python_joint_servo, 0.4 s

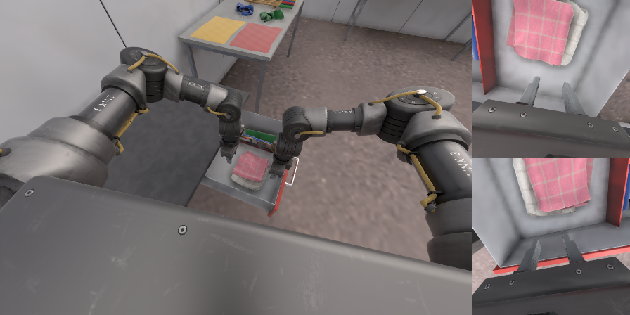R joints 82 11 -111 104 -70 -13 102, 432 -88 778, 1 0 -100, 98 -18 1, 45. L joints 84 14 -113 98 -67 -9 73, 468 110 777, 0 0 -100, -98 18 0, 45. Torso joints 724. Base. Head 12 60. Camera 115 14 1402, 49 10 -87, 21 -98 0
right.servo_j([1.432, 0.199, -1.933, 1.811, -1.219, -0.228, 1.777])
right.gripper.move(0.045)
left.servo_j([1.463, 0.239, -1.964, 1.708, -1.168, -0.157, 1.278])
left.gripper.move(0.045)
torso.move(0.724)
base.move(0.000, 0.000, 0.000)
head.move(0.210, 1.048)

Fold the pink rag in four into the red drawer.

right.servo_j([1.431, 0.200, -1.934, 1.810, -1.218, -0.229, 1.776])
left.servo_j([1.469, 0.142, -2.011, 1.620, -1.183, -0.202, 1.170])
left.gripper.move(0.033)
